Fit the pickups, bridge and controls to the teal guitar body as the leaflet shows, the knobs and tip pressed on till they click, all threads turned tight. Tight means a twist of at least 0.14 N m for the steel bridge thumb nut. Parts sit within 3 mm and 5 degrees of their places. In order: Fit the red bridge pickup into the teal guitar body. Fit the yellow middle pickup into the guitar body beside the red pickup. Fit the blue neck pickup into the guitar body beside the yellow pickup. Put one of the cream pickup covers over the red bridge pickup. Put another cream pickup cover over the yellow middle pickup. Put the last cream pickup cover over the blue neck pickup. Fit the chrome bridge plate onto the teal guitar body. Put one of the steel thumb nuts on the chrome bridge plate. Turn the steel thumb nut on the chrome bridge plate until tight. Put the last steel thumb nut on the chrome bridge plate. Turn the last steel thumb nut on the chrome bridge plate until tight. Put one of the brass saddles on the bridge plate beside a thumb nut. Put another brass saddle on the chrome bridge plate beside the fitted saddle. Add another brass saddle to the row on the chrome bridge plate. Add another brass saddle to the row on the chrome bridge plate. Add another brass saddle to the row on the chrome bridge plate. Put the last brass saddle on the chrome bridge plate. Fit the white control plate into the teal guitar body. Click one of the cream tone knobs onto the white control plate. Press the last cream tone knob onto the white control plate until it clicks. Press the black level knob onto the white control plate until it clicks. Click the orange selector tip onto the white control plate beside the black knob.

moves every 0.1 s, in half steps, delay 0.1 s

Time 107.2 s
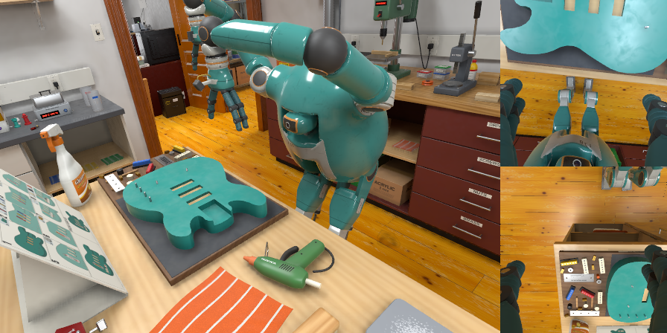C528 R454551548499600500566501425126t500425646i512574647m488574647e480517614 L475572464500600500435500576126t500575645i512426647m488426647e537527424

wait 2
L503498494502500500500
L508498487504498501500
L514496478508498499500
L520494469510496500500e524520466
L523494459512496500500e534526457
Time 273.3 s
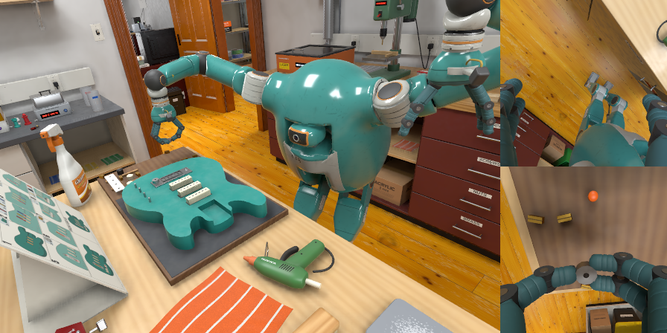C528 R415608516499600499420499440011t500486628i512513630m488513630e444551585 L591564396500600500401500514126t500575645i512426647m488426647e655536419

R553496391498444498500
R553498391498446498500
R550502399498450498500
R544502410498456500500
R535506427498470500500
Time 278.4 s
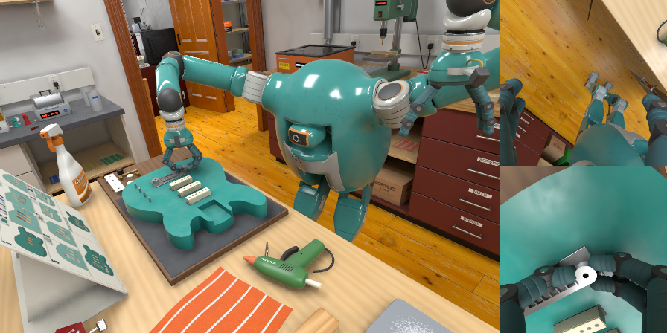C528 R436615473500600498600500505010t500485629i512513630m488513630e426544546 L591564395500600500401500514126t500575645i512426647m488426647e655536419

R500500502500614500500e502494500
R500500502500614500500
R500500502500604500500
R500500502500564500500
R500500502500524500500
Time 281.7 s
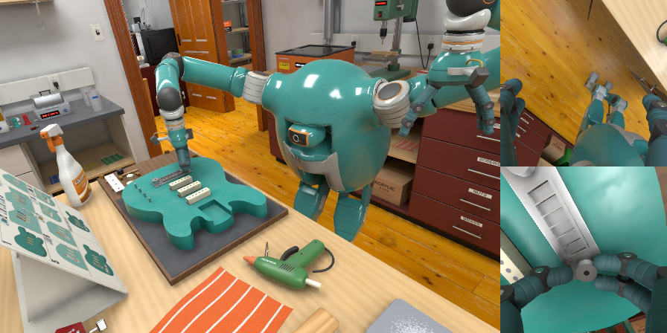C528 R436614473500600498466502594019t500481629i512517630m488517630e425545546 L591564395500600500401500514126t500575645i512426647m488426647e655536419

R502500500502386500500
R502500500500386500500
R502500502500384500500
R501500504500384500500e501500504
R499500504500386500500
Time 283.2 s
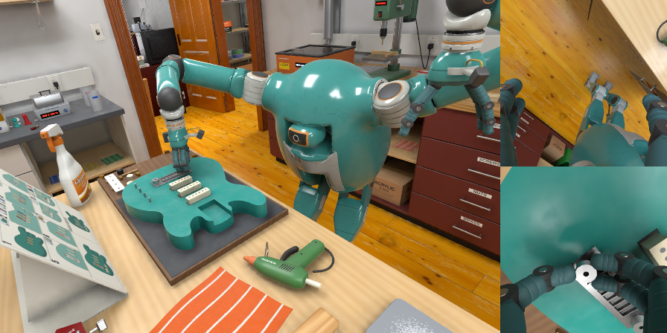C528 R436615474501600498502498400013t500485630i512515631m488515630e425547548 L591564395500600500401500514126t500575645i512426647m488426647e655536419

Rt500503498i500497498m500497499
R500500500500510502500t500505497i500496497m500496498
R502500500500550500500i500496498e502492498
R502500498500594500500i500495498m500496498
R502500498500614500500i500496499
R502500498498618500500m500496499
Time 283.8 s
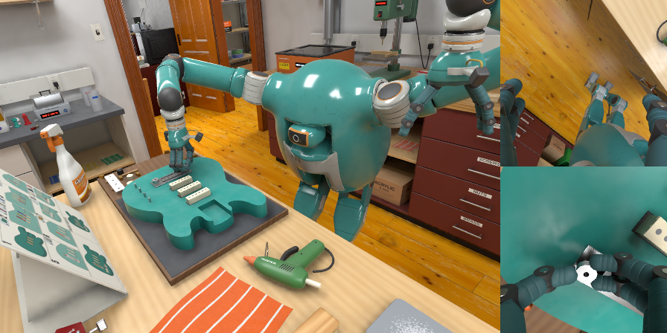C528 R437615474500600498465498406011t500486628i512513630m488514630e425547547 L591564395500600500401500514126t500575645i512426647m488426647e655536419

R502498498498618500500e502494498
R500498498500618498500
R501500496500618498500
R501500496500618500500
R500498498498618500500e502492498
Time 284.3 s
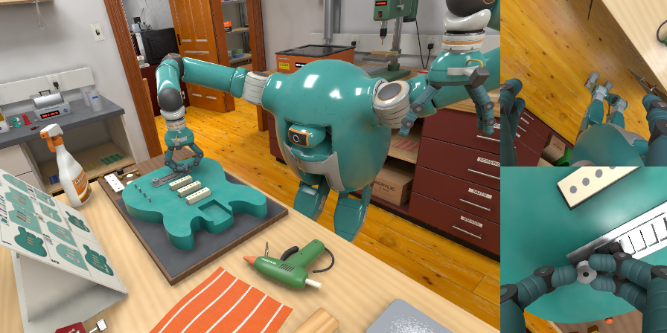C528 R437615473500600498401500490011t500486629i512513630m488514630e425546546 L591564395500600500401500514126t500575645i512426647m488426647e655536419

R498500498498618500500
R498500498500618500500
R498500498500618500500
R498500498500618500500
R498498498498618500500e502494498
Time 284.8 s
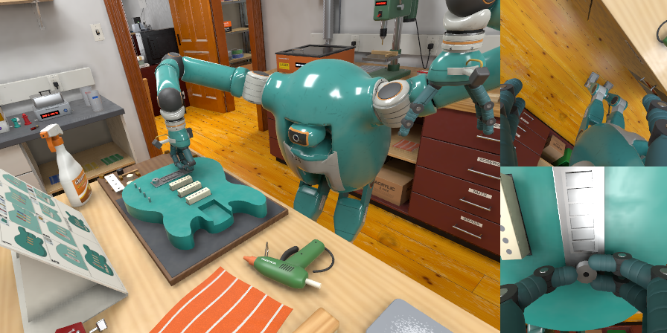C528 R437615473500600498448502585011t500486628i512513630m488514630e425545546 L591564395500600500401500514126t500575645i512426647m488426647e655536419

R498498500498618500500
R498498500500618500500t500503499m500496498
R498500500500618498500
R498500502498618498500
R498498502498618500500e504492503
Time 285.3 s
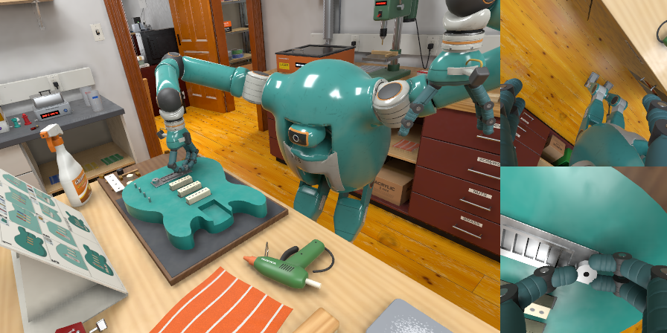C528 R436615473500600498554501584011t500486629i512513630m488514630e425545546 L591564395500600500401500514126t500575645i512426647m488426647e655536419

R498500502500618500500
R498500502500618500500
R500498502500618500500
R500498502500620498500
R500500502498618498500e504492503
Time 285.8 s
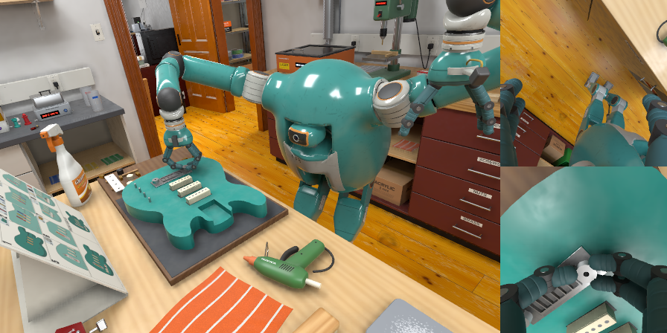C528 R436615473500600498599500488011t500486629i512513630m488514630e426544547 L591564395500600500401500514126t500575645i512426647m488426647e655536419

R500498502500618500500
R502498502500610500500
R500500500500570500500
hold
hold
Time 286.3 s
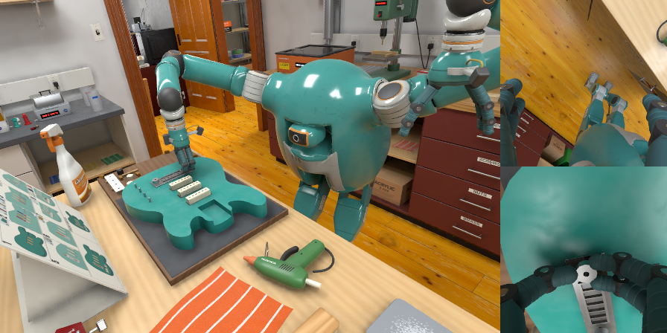C528 R436615474500600498547499412011t500486629i512513630m488514630e426544547 L591564395500600500401500514126t500575645i512426647m488426647e655536419

hold
Rt500502499i500498499m500498499
Rt500501500i500499500m500500501
Rt500498500i500502500m500502500
Rt500497500i500503500m500503500
Rt500497500i500503500
Rm500502500
Ri500502500
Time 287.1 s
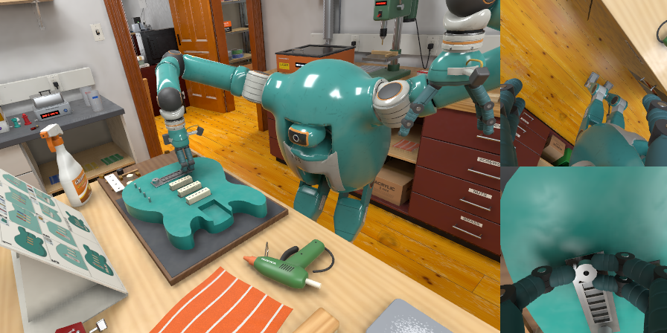C528 R436615474500600498546499411017t500483629i512516631m488516631e426544547 L591564395500600500401500514126t500575645i512426647m488426647e655536419

hold
R500498500500492500500
R500496500500478500500
R500496500500450500500t500499500
R500498500500414500500
R498500500500392500500
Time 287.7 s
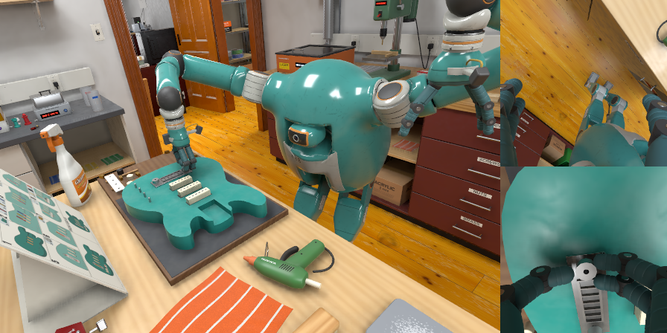C528 R436614474500600498562499422019t500482629i512518631m488517631e426544547 L591564395500600500401500514126t500575645i512426647m488426647e655536419

R498500498500386500500e500498498
R498500498502386500500
R501498496502386502500
R501500496500386500500
R500500498500384500500e500498498
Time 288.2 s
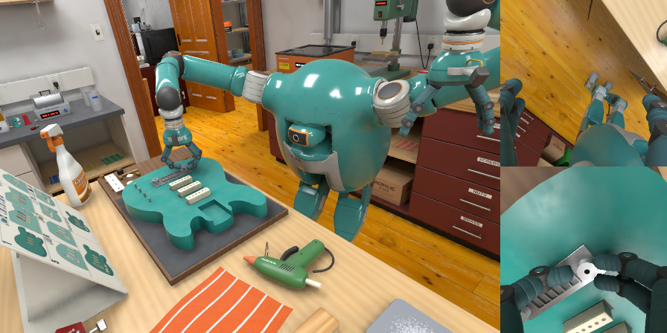C528 R436614473500600498599500516019t500481629i512518631m488517631e426544547 L591564395500600500401500514126t500575645i512426647m488426647e655536419

R502500498500384500500
R502500498500384502500
R502502498502386502500
R502500498502386500500
R502500498500386500500e500500498
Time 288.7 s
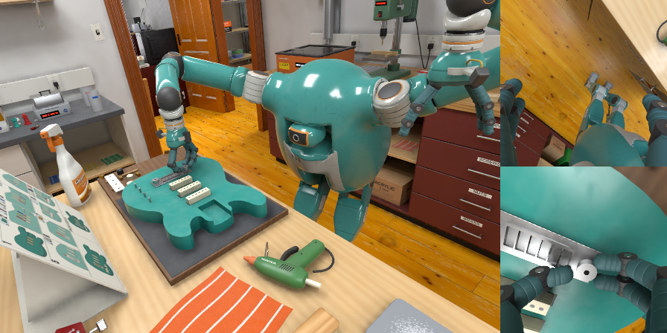C528 R436614473500600498531502595019t500481629i512518631m488517631e425545546 L591564395500600500401500514126t500575645i512426647m488426647e655536419

R502500500500384500500
R504500501500384500500
R504500503500386500500e502498502
R502500502500386502500
R502498502500386502500
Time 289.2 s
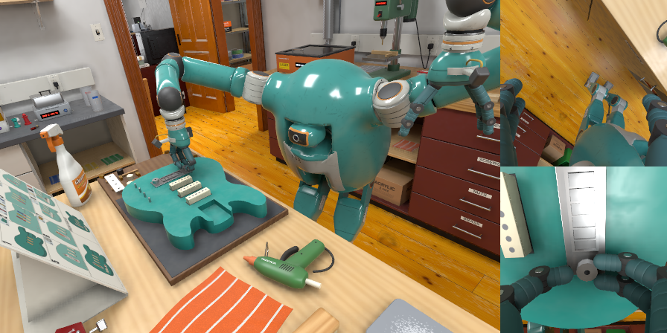C528 R437614473500600498430501571019t500481629i512518631m488517631e425545546 L591564395500600500401500514126t500575645i512426647m488426647e655536419

R502500502500384500500
R500500502500384500500
R500500502502386500500e500498500
R499502504502386500500
R500500502500384500500
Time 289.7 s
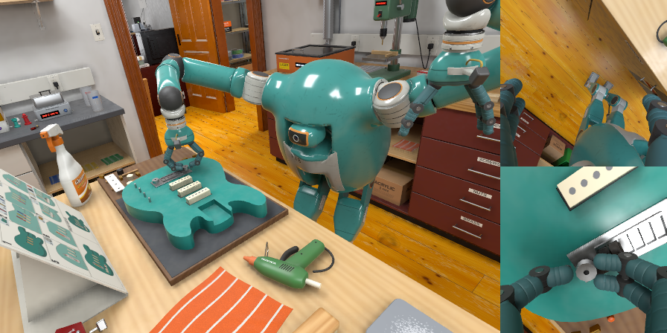C528 R437614473500600498404500471019t500481629i512518631m488517631e425546547 L591564395500600500401500514126t500575645i512426647m488426647e655536419

R498500502500384500500
R498500502500386502500e502498502
R498504502500386502500
R498504502500410500500t500505501i500495500m500495500
R498502502502456500500
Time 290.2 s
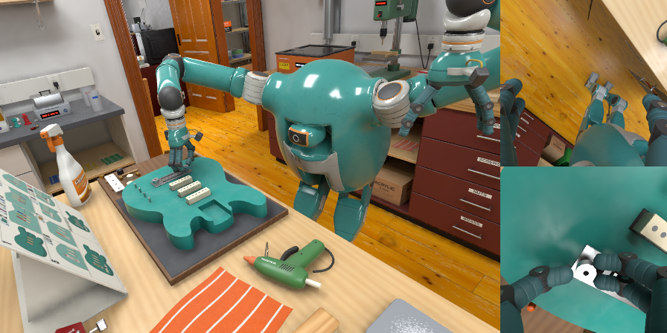C528 R437614474500600498482498402019t500481629i512518631m488517631e425546548 L591564395500600500401500514126t500575645i512426647m488426647e655536419

Rt500505500i500495500m500495500
R500500500500500500500t500500499i500499499m500499499
Rt500501498i500498498m500497498
Rt500504496i500497497m500496497
R500500500500528500500i500496498
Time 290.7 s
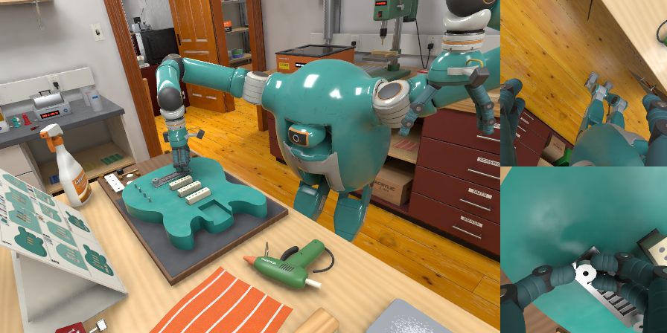C528 R436614474500600498501498400014t500484630i512515631m488515631e425547547 L591564395500600500401500514126t500575645i512426647m488426647e655536419

R502500500500574500500t500505497m500495497
R502500500500606500500t500504499m500495498
R502500498500616500500t500503499i500497499e500494498
R502500498498618500500
R502500498498618498500t500504498
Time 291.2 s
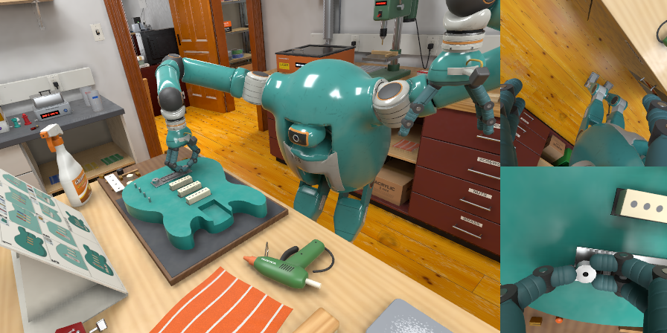C528 R437615473500600498428499431013t500485629i512514630m488515631e425547547 L591564395500600500401500514126t500575645i512426647m488426647e655536419

R502500498500618498500i500497498m500494497
R502500498500618498500e501494494
R500500498500618500500
R500498498500618500500
R500498498498618500500
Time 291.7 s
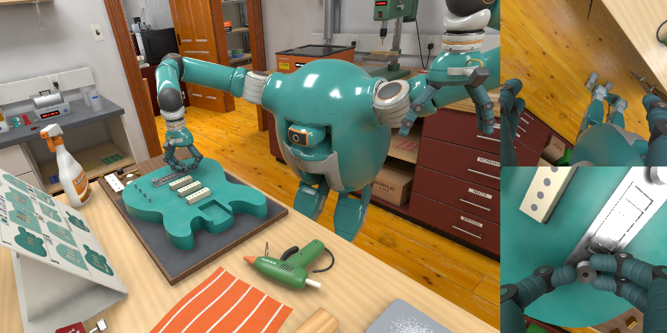C528 R437615473500600499406501535012t500485629i512514630m488515631e425546546 L591564395500600500401500514126t500575645i512426647m488426647e655536419

R500498498498618500500e502494498
R500498498500618500500
R498498498500618500500
R498498498498618500500
R498498500498618500500e502496500
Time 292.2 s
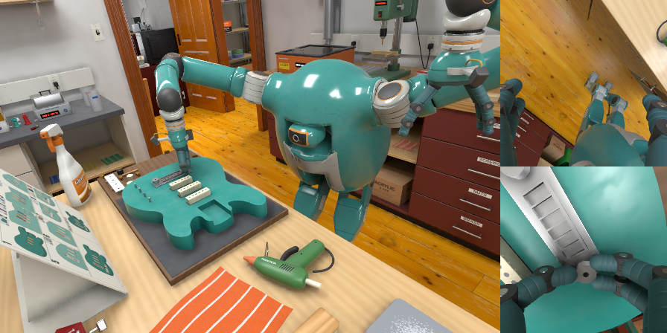C528 R436615473500600498490502600012t500485629i512514630m488515631e425545546 L591564395500600500401500514126t500575645i512426647m488426647e655536419

R498498500498618500500
R498498500500618500500
R498498500500618500500e502492500
R498498500498618500500
R500498500498618500500
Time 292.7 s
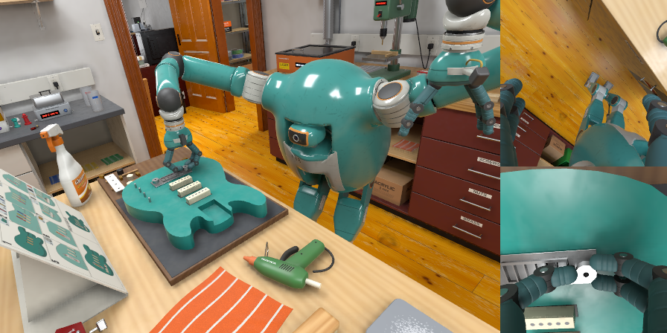C528 R436615473500600498585501552012t500485629i512514630m488515631e425544546 L591564396500600500401500514126t500575645i512426647m488426647e655536419

R500498500498620498500
R500498500500618498500
R500498500500618500500e502494500
R500498500500618500500
R500498500498618500500
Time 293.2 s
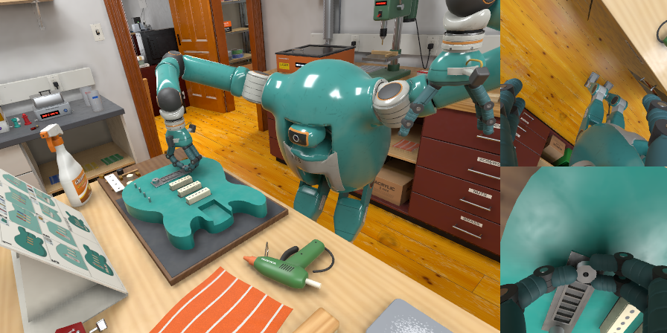C528 R436615474500600498584499445012t500485629i512514630m488515631e426544547 L591564395500600500401500514126t500575645i512426647m488426647e655536419

R500498500498592500500
R498498500500544500500
R498498500500512500500
hold
hold
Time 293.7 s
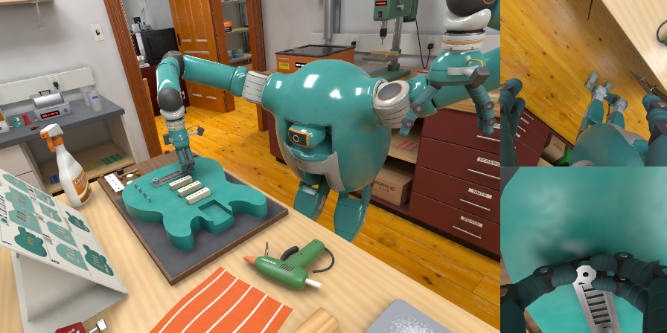C528 R436615474500600498544498410012t500485629i512514630m488515631e426544547 L591564395500600500401500514126t500575645i512426647m488426647e655536419

Rt500502499i500498499m500497498
Rt500499500i500499500m500499500
Rt500498500i500502500m500502500
Rt500497500i500503500m500503500
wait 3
Ri500501500
R500498500500490500500
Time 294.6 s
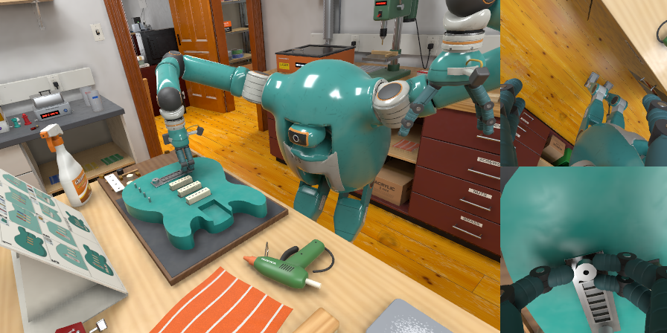C528 R436615474500600498544498410018t500482629i512517630m488517631e426544547 L591564395500600500401500514126t500575645i512426647m488426647e655536419

R500496500500476500500
R498496500500450500500e502494500
R498498500500414500500
R498500498502392500500
R498500498502386502500
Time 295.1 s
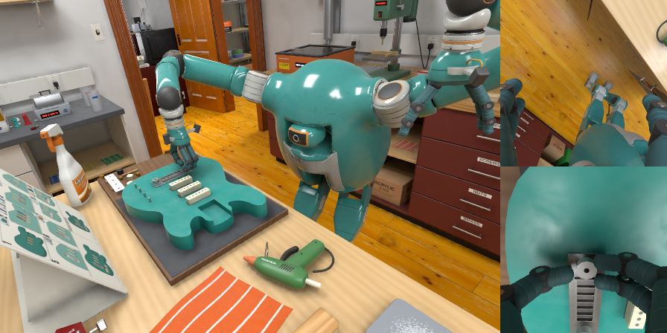C528 R436614474500600498576498435019t500482629i512517630m488518631e426544547 L591564395500600500401500514126t500575645i512426647m488426647e655536419

R498500498500386502500
R500500498500386500500e500498498
R500500498502384500500
R501500496502384500500
R502502498500384500500
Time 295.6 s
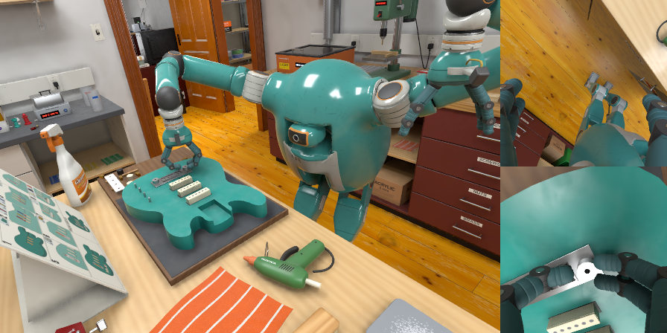C528 R436614473500600498593501537019t500482629i512518630m488518631e426544546 L591564396500600500401500514126t500575645i512426647m488426647e655536419

R502500498500384500500e500498500
R502500498500386502500
R503498496500384502500
R504500501500384500500
R502500500500384500500
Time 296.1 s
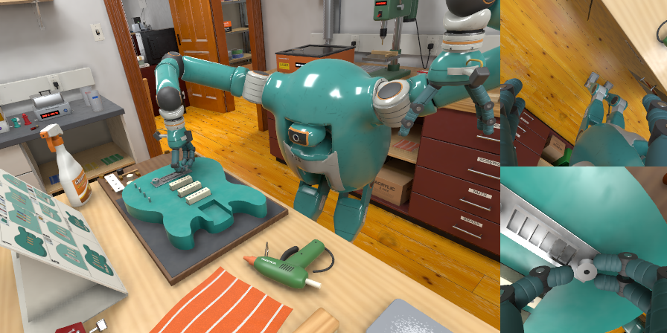C528 R436614472500600498510502599019t500482629i512518630m488518631e425545546 L591564395500600500401500514126t500575645i512426647m488426647e655536419

R502500500500386500500e502496500
R502500500502386500500
R504500501500384502500
R502500502500384500500
R501500504500384500500
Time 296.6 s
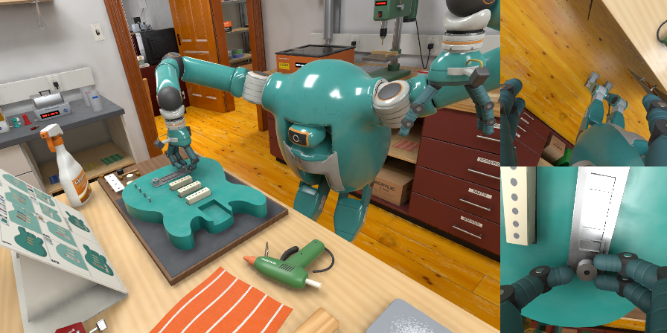C528 R437614473500600498416501554019t500482629i512518630m488518631e425545546 L591564395500600500401500514126t500575645i512426647m488426647e655536419

R499500504500386500500e502498502
R500500502500386502500
R500500502500386502500
R499502504502386500500
R497500504502384500500
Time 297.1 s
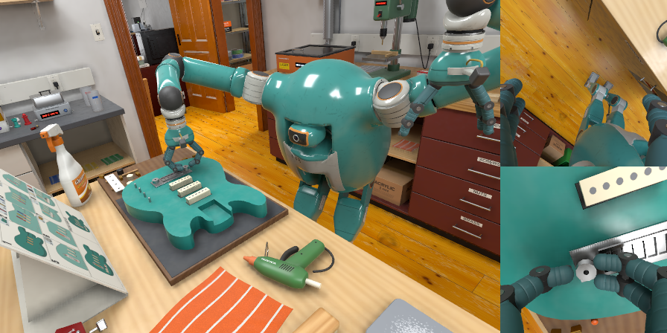C528 R437614473500600498413499451019t500482629i512518630m488518631e425546547 L591564395500600500401500514126t500575645i512426647m488426647e655536419

R498500502500384500500e502498502
R498502500500386500500
R498502500500412502500t500505500i500495500m500494499
R498504502500456500500
R500502500500488500500
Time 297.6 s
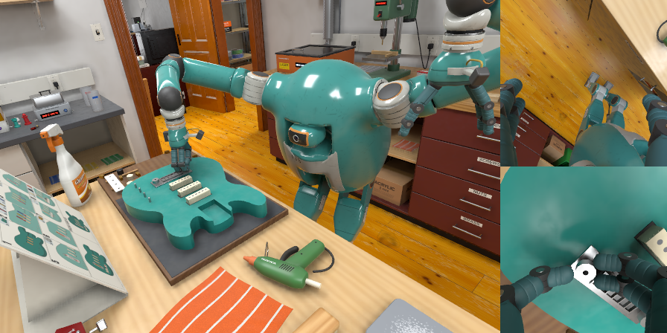C528 R436614474500600498496498400017t500483629i512517630m488517631e425547547 L591564395500600500401500514126t500575645i512426647m488426647e655536419

R500500500t500499500i500500499m500499500
Rt500501499i500499499m500498499
Rt500503497i500497498m500497498
R500500500500528500500t500505497m500496497
R502500500500574500500i500496499m500495498
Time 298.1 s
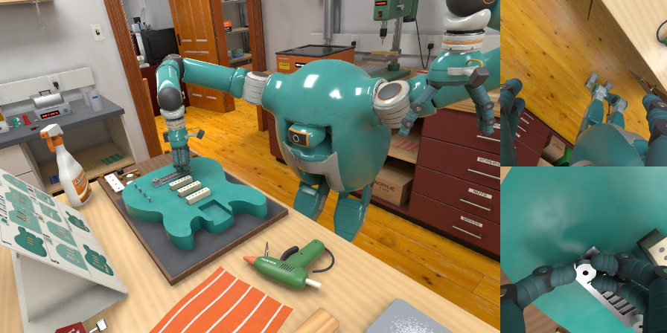C528 R436614474500600498499498400013t500485629i512514630m488515631e425547547 L591564395500600500401500514126t500575645i512426647m488426647e655536419

R502500500500606500500m500495498e501496496
R502500498500616498500
R502500498498618498500i500496498
R502500498498618500500e502494498
R502500498500618500500
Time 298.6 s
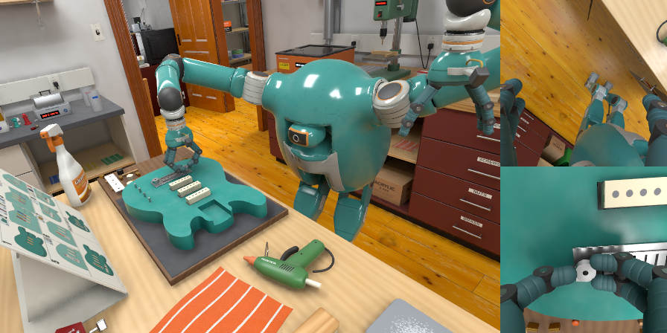C528 R437614473500600498415499448012t500485629i512514630m488514631e425547547 L591564395500600500401500514126t500575645i512426647m488426647e655536419

R501500496500618500500
R501500496500618498500
R501500496498618500500
R499500496498618500500e502492498
R498500498498618500500
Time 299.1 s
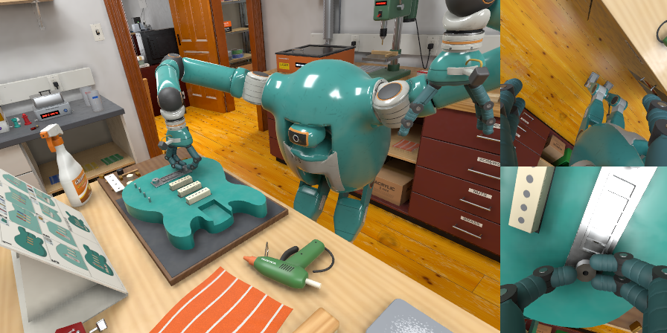C528 R437614473500600498416501555012t500485629i512514630m488515631e425546546 L591564396500600500401500514126t500575645i512426647m488426647e655536419

R498500498500618500500
R498500498500618500500
R498500498498618500500
R496500497498618500500e502494500
R496500499498618500500
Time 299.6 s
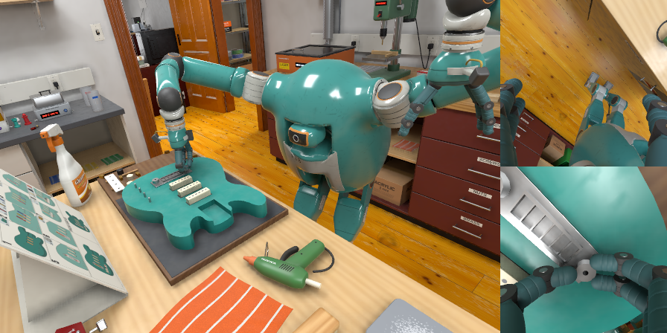C528 R436614473500600498513502599012t500485629i512514630m488515631e425545546 L591564396500600500401500514126t500575645i512426647m488426647e655536419

R496500499500618500500
R496500499500618500500
R498500500498618500500
R498500502498618500500e503494505
R498500502500618500500
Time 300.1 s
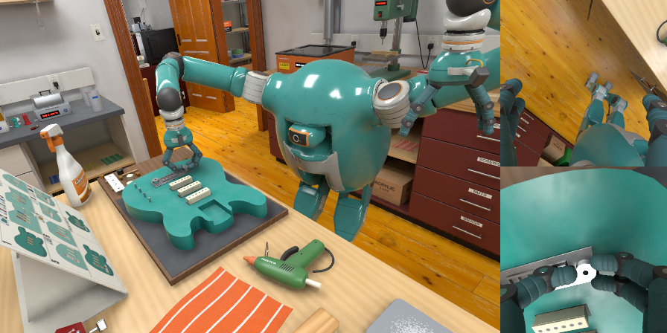C528 R436615473500600498595501532012t500485628i512514630m488515631e425545546 L591564396500600500401500514126t500575645i512426647m488426647e655536419

R498500502500618500500
R498500502498618500500t500504499m500494497
R500500502498618500500e502496500
R500500502500618500500
R500500502500592500500
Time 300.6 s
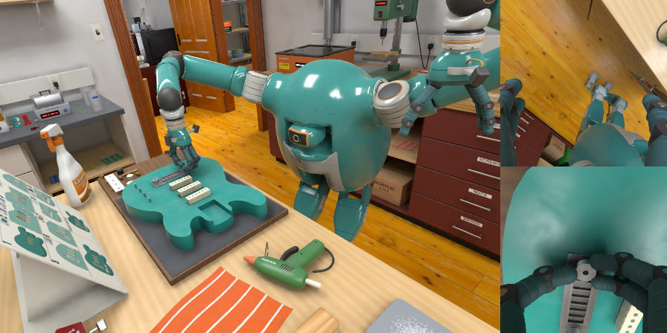C528 R436615474500600498570499428012t500485629i512514631m488514631e426544547 L591564396500600499401500514126t500575645i512426647m488426647e655536419

R500500502500544500500
Rt500503499m500495497
Rm500494497
hold
Rt500502499i500498499m500497498
Rt500500499i500499500m500499500
Rt500498500i500502500m500502500
Rt500497500i500503500m500503500
R498500500
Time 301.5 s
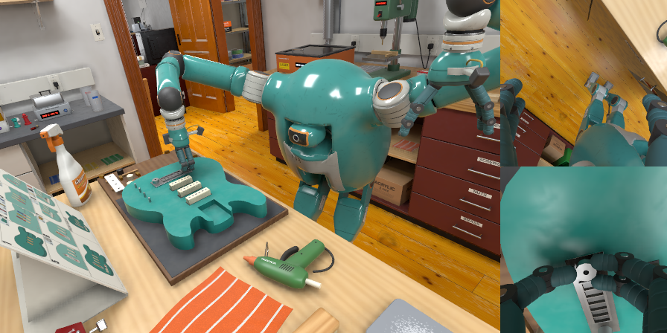C528 R436614474500600498545499411014t500484629i512515631m488515631e426544547 L591564395500600500401500514126t500575645i512426647m488426647e655536419

hold
Ri500501500
hold
R500498500500492500500
R500498500500478500500
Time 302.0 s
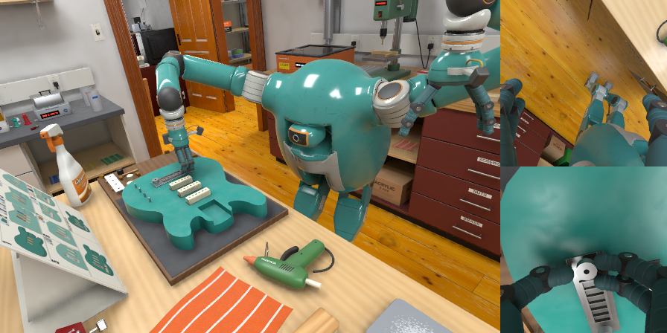C528 R436614474500600498546499411019t500482629i512518631m488518631e426544547 L591564395500600500401500514126t500575645i512426647m488426647e655536419

R500498500500450500500
R498498498500414500500e502494500
R498500498500392500500
R498500498500386500500
R498500498502384500500
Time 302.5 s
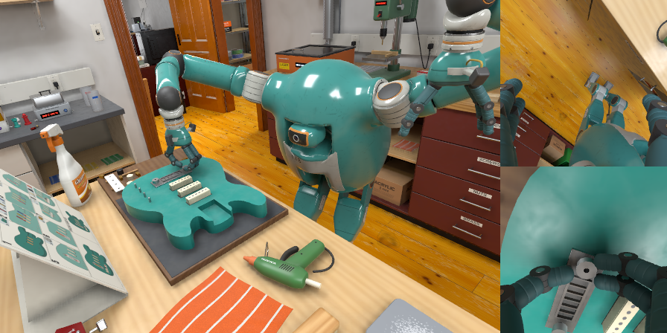C528 R436614473500600498593499462019t500482629i512518631m488518631e426544547 L591564395500600500401500514126t500575645i512426647m488426647e655536419

R500500498502386500500
R503500496500386500500
R501500496500384502500e500496498
R500500498500384502500
R502500498500386500500
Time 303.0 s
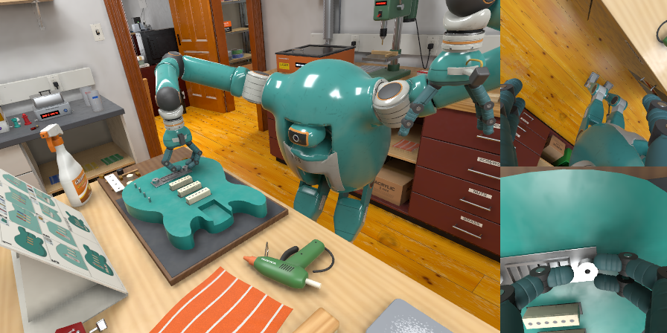C528 R436614473500600498576501565019t500482629i512518631m488518631e425544546 L591564395500600499401500514126t500575645i512426647m488426647e655536419

R502502500502386500500
R502500498502386502500
R504500499500384500500e500498498
R504500501500384500500
R502500500500386500500
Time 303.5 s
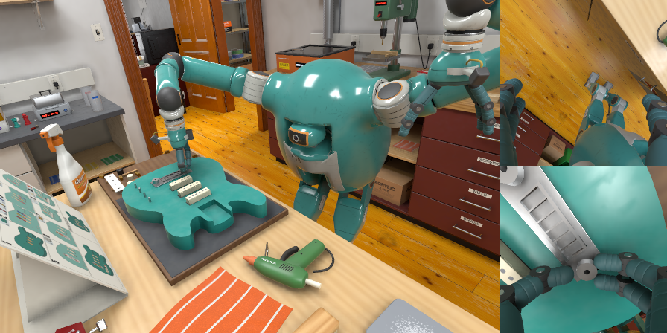C528 R436614472500600498477502597019t500482629i512518631m488518631e425545546 L591564395500600500401500514126t500575645i512426647m488426647e655536419

R502500502500386500500
R502500502500384500500e501498504
R502500502500384502500
R502500500500386502500
R500500502502386500500
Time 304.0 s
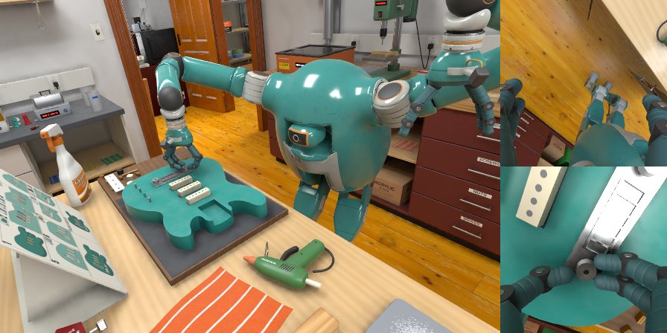C528 R437614473500600498403500524019t500482629i512518631m488518631e425545546 L591564395500600500401500514126t500575645i512426647m488426647e655536419

R499500504502384500500
R499500504500384500500e501500504
R500500502500386500500
R498500502500386500500
R498502502500384500500
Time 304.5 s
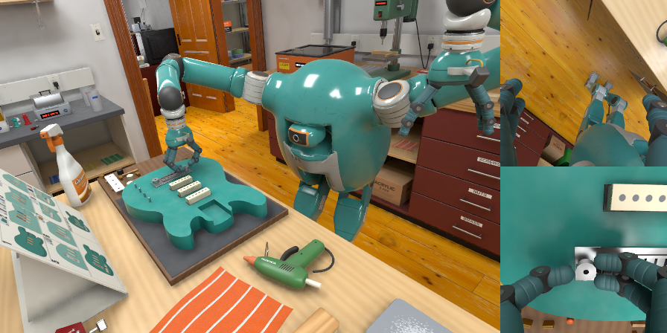C528 R437614474500600498434499425019t500482629i512518631m488518631e425546547 L591564395500600500401500514126t500575645i512426647m488426647e655536419

R498504502500386500500e502496502
R498504502500412502500t500505501i500495500m500494500
R498500500500458502500
R500500500500488500500t500505500i500495500
Rt500499500m500500499
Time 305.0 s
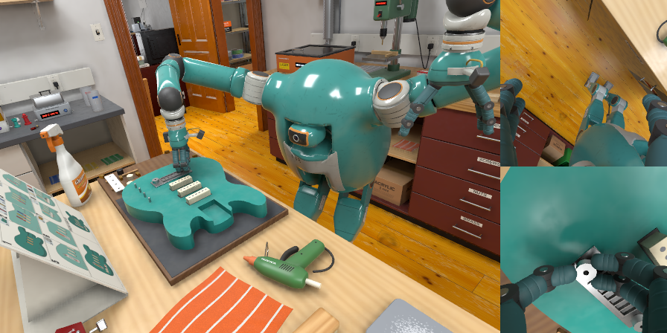C528 R436615474500600498501498400013t500485630i512515631m488514632e425546548 L591564395500600500401500514126t500575645i512426647m488426647e655536419

Rt500501498i500499499m500497498
Rt500503497i500497498m500496497
Rt500505496i500496497m500495497
Rt500504498
Rt500504498m500494498
hold
Ri500496498
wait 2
R502500500500550500500
R502500500500600500500
